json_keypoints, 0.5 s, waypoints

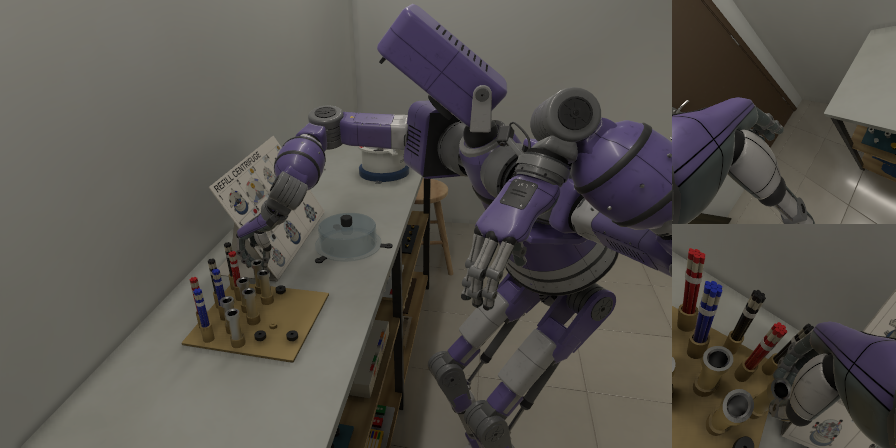R 589 -205 94, 0 0 -100, 76 -64 0, 23, tips 14 27 124, 24 64 125, 6 65 125, -10 40 58. L 330 400 340, 0 0 -100, -92 -39 0, 96, tips 15 12 123, 21 -106 124, 4 -106 125, -13 -107 122. Base. Camera 695 895 731, -25 -86 -45, -95 31 -7
{"right": {"points": [588.5, -204.8, 214.3, 572.7, -191.3, 94.2, 605.3, -218.8, 94.4], "thumb": [14.3, 26.8, 124.0], "index": [24.1, 64.1, 125.1], "middle": [6.1, 64.8, 125.0], "ring": [-9.9, 40.4, 58.4]}, "left": {"points": [330.3, 400.0, 460.4, 276.8, 377.3, 340.5, 383.7, 422.4, 340.4], "thumb": [15.1, 12.0, 123.1], "index": [21.1, -105.7, 124.2], "middle": [4.0, -106.2, 125.3], "ring": [-12.5, -106.9, 121.5]}, "base": [0.0, 0.0, 0.000]}

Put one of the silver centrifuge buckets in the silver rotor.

{"right": {"points": [588.2, -206.3, 237.2, 577.5, -196.5, 117.3, 598.9, -214.9, 117.2], "thumb": [16.7, 48.1, 117.3], "index": [22.0, 52.7, 121.4], "middle": [5.8, 53.3, 120.2], "ring": [-9.9, 41.2, 57.0]}, "left": {"points": [330.6, 400.5, 460.4, 277.3, 377.2, 340.5, 384.2, 422.3, 340.4]}, "base": [0.1, -0.1, 0.000]}
